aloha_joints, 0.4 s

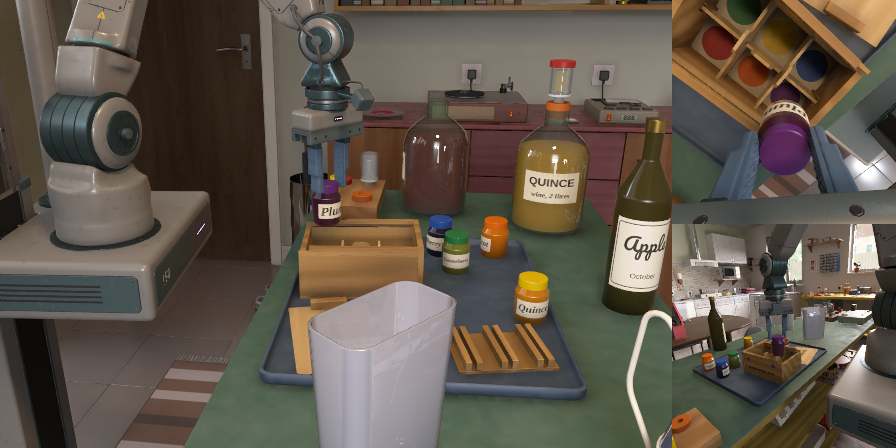R joints -69 19 -65 131 26 43 31, 405 74 171, 0 0 -100, -70 -71 0, 39. Torso joints 515. Camera 478 -916 466, -6 94 -35, 100 6 -1
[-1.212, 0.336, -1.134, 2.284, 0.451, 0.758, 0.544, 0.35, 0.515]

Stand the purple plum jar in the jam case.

[-1.154, 0.368, -1.077, 2.302, 0.504, 0.719, 0.496, 0.00, 0.515]
